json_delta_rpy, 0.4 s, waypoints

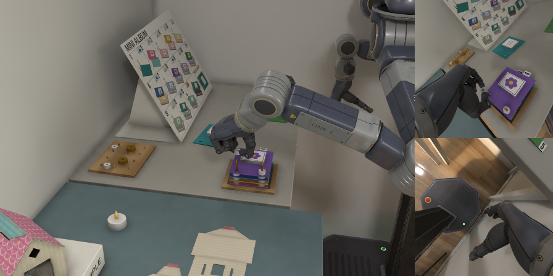R 102 -168 762, -65 4 -76, 76 7 -64, 96, tips 15 -12 123, 21 106 124, 4 106 125, -13 107 122, -28 104 102. L 400 333 876, -11 -20 -97, -88 47 0, 4, tips 18 -33 106, 18 -59 108, 6 -45 63, -10 -43 56, -22 -42 51. Base. Camera 273 1249 1401, 19 -87 -46, -98 -21 0

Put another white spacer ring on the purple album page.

{"right": {"position": {"x": -0.1, "y": -0.5, "z": -0.6}, "rotation": {"roll": -0.1, "pitch": -0.4, "yaw": 0.0}}, "left": {"position": {"x": 0.6, "y": 0.9, "z": -2.6}, "rotation": {"roll": 0.0, "pitch": 0.1, "yaw": 0.1}, "grip": 0.00, "thumb": {"thumb_x": 0.0, "thumb_y": -1.0, "thumb_z": -1.0}, "index": {"index_x": 1.0, "index_y": 3.0, "index_z": -2.0}, "middle": {"middle_x": 0.0, "middle_y": 1.2, "middle_z": 3.3}, "ring": {"ring_x": 0.1, "ring_y": 1.3, "ring_z": 3.0}, "little": {"little_x": 1.0, "little_y": 1.3, "little_z": 3.0}}, "base": {"forward": -0.5, "left": 0.0, "turn_left": 0.0}}
